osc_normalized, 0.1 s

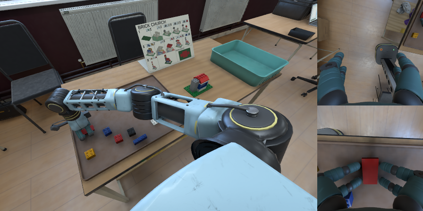R 561 -18 0, 0 0 -100, 99 -16 0, 35, tips 19 -26 110, 19 26 110, -19 26 110, -19 -26 110. L 397 340 314, 0 0 -100, 0 -100 0, 112, tips 19 66 131, 19 -66 131, -19 -66 131, -19 66 131. Head -44 50. Camera 109 -52 555, 46 -45 -77, -70 -72 0

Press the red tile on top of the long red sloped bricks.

[0.000, 0.000, 0.000, 0.000, 0.000, 0.000, 0.49, 0.000, 0.000, 0.000, 0.000, 0.000, 0.000, 0.000, 0.000, 0.000, 0.000, 0.000, 0.000, 0.000, 0.000, 0.000, 0.000, 0.000, 0.000, -1.00, 0.000, 0.000, 0.000, 0.000, 0.000, 0.000, 0.000, 0.000, 0.000, 0.000, 0.000, 0.000, 0.000, 0.000]
